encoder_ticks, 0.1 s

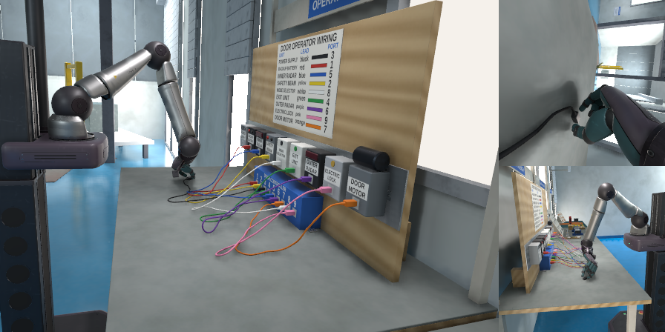R joints -29 59 -24 110 -78 -73 -40, 464 231 19, 54 48 -69, -67 74 0, 16, tips 15 25 124, 15 69 125, 6 43 74, -10 40 66, -21 39 59. Torso joints 718. Base. Camera 228 -1247 392, 32 93 -21, 95 -31 6
1718,2723,1771,3296,1160,1212,1587,16,15,25,124,15,69,125,6,43,74,-10,40,66,-21,39,59,718,0,0,2048

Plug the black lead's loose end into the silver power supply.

1720,2732,1775,3291,1165,1213,1582,16,15,25,124,15,69,125,6,44,74,-10,40,66,-21,40,59,718,0,0,2048
